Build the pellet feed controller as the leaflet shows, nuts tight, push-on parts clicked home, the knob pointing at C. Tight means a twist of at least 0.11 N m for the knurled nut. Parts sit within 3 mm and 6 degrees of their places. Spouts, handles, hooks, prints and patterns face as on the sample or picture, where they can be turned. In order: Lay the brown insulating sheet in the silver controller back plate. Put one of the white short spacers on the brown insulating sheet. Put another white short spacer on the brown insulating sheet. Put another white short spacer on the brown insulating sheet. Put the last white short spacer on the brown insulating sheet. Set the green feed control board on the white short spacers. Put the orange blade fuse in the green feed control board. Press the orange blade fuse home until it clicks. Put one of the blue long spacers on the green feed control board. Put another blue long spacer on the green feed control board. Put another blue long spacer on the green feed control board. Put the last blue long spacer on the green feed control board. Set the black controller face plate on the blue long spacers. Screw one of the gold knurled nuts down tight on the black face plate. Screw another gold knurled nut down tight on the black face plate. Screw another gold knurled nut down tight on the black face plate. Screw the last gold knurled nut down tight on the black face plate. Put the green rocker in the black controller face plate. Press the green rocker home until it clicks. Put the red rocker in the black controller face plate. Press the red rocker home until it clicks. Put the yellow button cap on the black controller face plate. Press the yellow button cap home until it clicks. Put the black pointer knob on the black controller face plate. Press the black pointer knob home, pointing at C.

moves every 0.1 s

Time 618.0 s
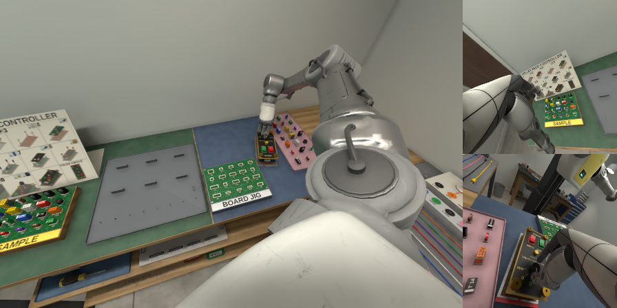C549 R544640405499600496472496404012t515530634i516571636m507547580r489543571e569548363 L351555274500600500563500423104t509510633i525388635m506387635r489387631e355553180 E461548

R500500499
hold
hold
Rt500503500i500496500
Rt501505500i501494500
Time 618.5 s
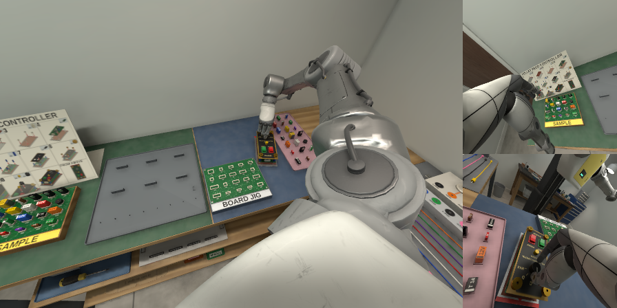C549 R544641405499600496472496404012t515531634i516570636m507547580r489543571e569548363 L351555274500600500563500423104t509510633i525388635m506387635r489387631e355553180 E461548

hold
R500499498t500501500i500498500
Rt500504499i500495498m500500498r500500499
Rm500500497r500500497
Rt501507498i501494498m500500496
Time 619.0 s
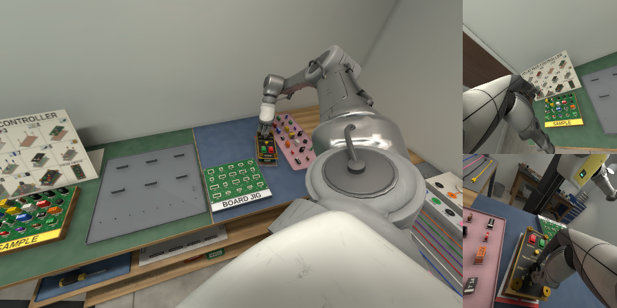C549 R544640405499600496472496404009t515532634i517567635m507547578r489543569e569548363 L351555274500600500563500423104t509510633i525388635m506387635r489387631e355553180 E461548

Rt501506499i501494499m500500496r500500497
Rr500501497
Rm500500498
hold
R500498498
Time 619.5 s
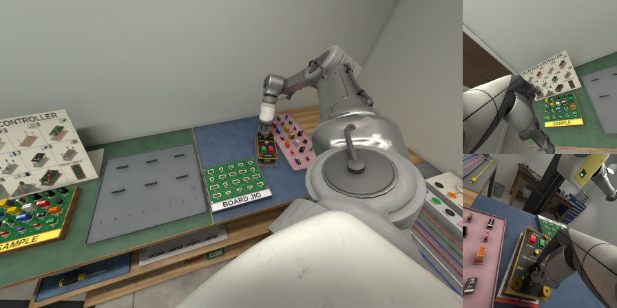C549 R544640405499600496472496404008t515532635i517567636m507547575r489544566e569548363 L351555274500600500563500423104t509510633i525388635m506387635r489387631e355553180 E461548

hold
R500497499
R500496499
R500496498
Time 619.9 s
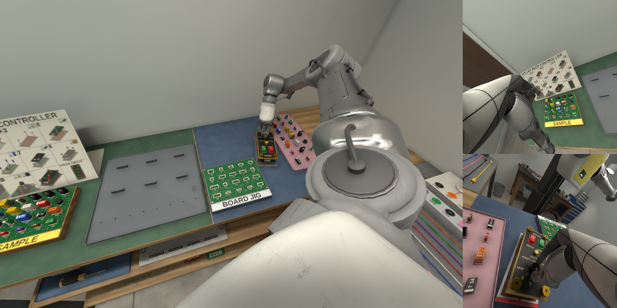C549 R544640405499600496472496404008t516533635i517567636m507547575r489544566e569548363 L351555274500600500563500423104t509510633i525388635m506387635r489387631e355553180 E461548

R501496498
Rt501506499m500500499
hold
Rt500503499i500497499
hold
Ri500499500m500500501
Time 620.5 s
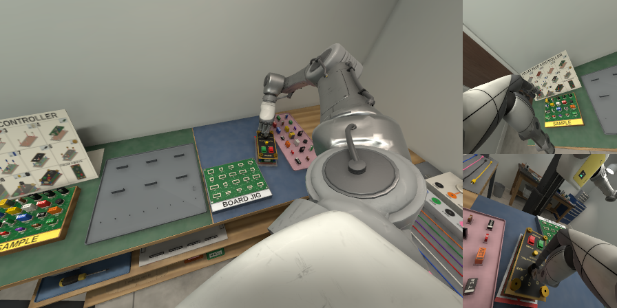C549 R544639405499600496472496404001t516537634i517561634m507547574r489544566e569547363 L351555274500600500563500423104t509510633i525388635m506387635r489387631e355553180 E461548

Rt499497500i499505501m499500502r500500502
Rt499492501i499511501m499499504r500499505
Rt499491501i499513501m500499504r500499505
Rt498492500m500499504
Rt499496500m500500502
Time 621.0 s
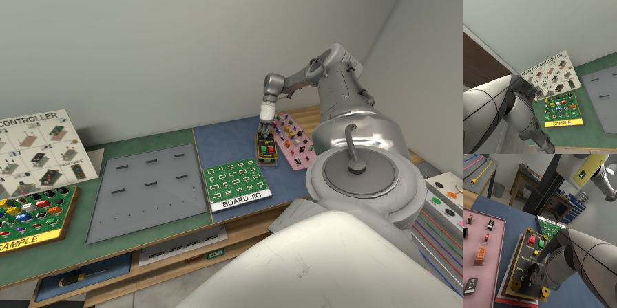C549 R544639405499600496472496404015t515529634i517573636m507546578r489543571e569547363 L351555274500600500563500423104t509510633i525388635m506387635r489387631e355553180 E461548

Rm500501502
hold
R500497499499500500500
R499493499
